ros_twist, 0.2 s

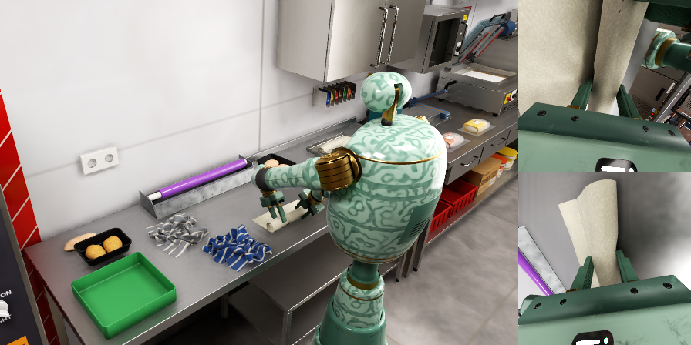R 379 -34 33, 55 1 -83, -83 -1 -55, 41. L 391 84 34, -55 -2 -83, -83 -1 55, 43. Base. Camera -668 1193 1105, 64 -59 -48, -67 -74 3

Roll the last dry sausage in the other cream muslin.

right_twist: {linear: {x: 0.000, y: 0.000, z: 0.000}, angular: {x: 0.00, y: 0.00, z: 0.00}}
right_gripper: {position: 0.038}
left_twist: {linear: {x: 0.000, y: 0.000, z: 0.000}, angular: {x: 0.00, y: 0.00, z: 0.00}}
left_gripper: {position: 0.040}
cmd_vel: {linear: {x: 0.000, y: 0.000}, angular: {z: 0.00}}
